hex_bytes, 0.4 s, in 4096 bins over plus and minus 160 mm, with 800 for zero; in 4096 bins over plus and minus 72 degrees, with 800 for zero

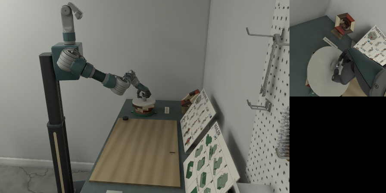R -7 667 1742, 0 100 1, 100 0 -4, 16, tips 17 25 106, 17 69 107, 6 44 74, -10 40 65, -22 40 58. Base. Camera 1648, 0 35 94, 100 0 0

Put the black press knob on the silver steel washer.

7FE7FC69A800800800D5C80080080080080080080080080080080080080D7F380C800800800
